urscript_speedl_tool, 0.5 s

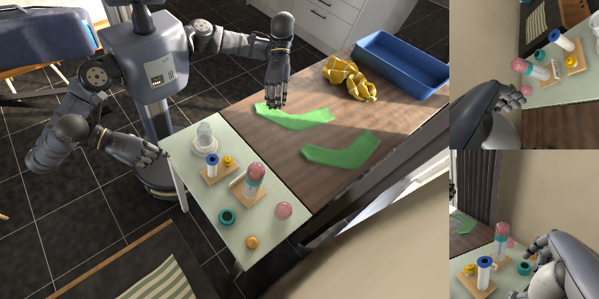R -169 596 385, 55 80 24, 77 -38 -51, 36, tips 15 12 124, 15 81 126, 6 43 75, -10 40 66, -21 39 60. L 203 573 608, 32 94 -14, 40 0 92, 73, tips 15 -3 124, 21 -90 126, 4 -91 125, -12 -91 122, -28 -93 108. Base. Camera 825, 4 83 56, 100 -5 0

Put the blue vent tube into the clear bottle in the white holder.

speedl(in_tool([0.067, 0.078, 0.113, 0.39, -0.46, -0.88]), a=5) # right
rq_move(160) # right
set_thumb([0.000, 0.000, 0.000]) # right
set_index([0.000, 0.000, 0.000]) # right
set_middle([0.000, 0.000, 0.000]) # right
set_ring([0.000, 0.000, 0.000]) # right
set_little([0.000, 0.000, 0.000]) # right
speedl(in_tool([0.000, 0.000, 0.000, 0.00, 0.00, 0.00]), a=5) # left
rq_move(62) # left
set_thumb([0.000, 0.000, 0.000]) # left
set_index([0.000, 0.000, 0.000]) # left
set_middle([0.000, 0.000, 0.000]) # left
set_ring([0.000, 0.000, 0.000]) # left
set_little([0.000, 0.000, 0.000]) # left
set_base([0.000, 0.000, 0.000])
